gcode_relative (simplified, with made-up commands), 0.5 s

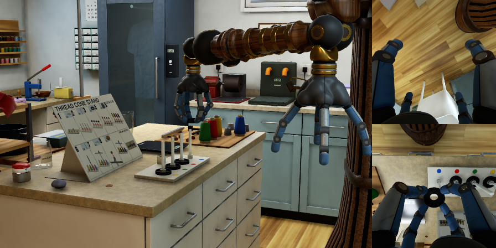R 599 -2 1040, 0 -1 -100, 84 54 0, 52, tips 0 -36 178, 36 -1 177, 1 35 178, -36 0 178. L 150 748 1098, 0 0 -100, 0 -100 0, 195, tips 0 110 179, 110 0 179, 0 -110 179, -110 0 179. Base. Camera 248 2052 1376, 18 -97 -17, -98 -18 0

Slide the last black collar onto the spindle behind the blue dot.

T1 G91 G1 X5.9 Y16.4 Z-16.1 A0.0 B0.0 C0.0 S36.6
T2 G91 G1 X-0.2 Y-0.3 Z0.3
